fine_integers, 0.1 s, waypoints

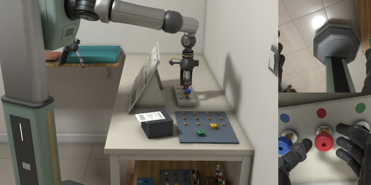R 482 -542 81, 0 0 -100, 92 39 0, 38, tips 0 -29 145, 23 26 147, 0 26 147, -23 25 147. L 454 170 112, 0 0 -100, 0 -100 0, 126, tips 0 76 145, 23 -74 147, 0 -74 147, -23 -74 147. Base. Camera -1171 -1075 721, 83 41 -37, 44 -90 -1
48150,-54182,8089,-17360,-26180,2,3758,0,-2901,14522,2303,2560,14658,0,2627,14710,-2303,2532,14650,45361,17042,11178,-31405,-4,34,12610,0,7575,14486,2303,-7409,14653,0,-7409,14653,-2303,-7409,14653,0,0,0

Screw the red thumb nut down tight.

48058,-54266,8084,-6959,-30611,-17,3707,0,-2801,14522,2303,2559,14619,0,2641,14704,-2303,2626,14633,45369,17053,11185,-31416,-8,17,12610,0,7575,14485,2303,-7409,14653,0,-7409,14653,-2303,-7409,14653,73,25,-2
